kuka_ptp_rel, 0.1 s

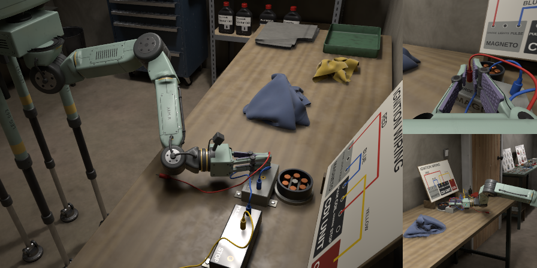R joints -21 105 124 91 163 84 -124, 971 -46 70, 90 42 -5, 42 -91 2, 11. Torso joints 579. Base. Camera 1151 -807 712, -35 73 -58, 92 40 -5

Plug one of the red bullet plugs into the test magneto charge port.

PTP_REL {A1 -0.02, A2 -0.03, A3 -0.03, A4 -0.02, A5 -0.05, A6 -0.10, A7 0.07}
GRIP(0.0)
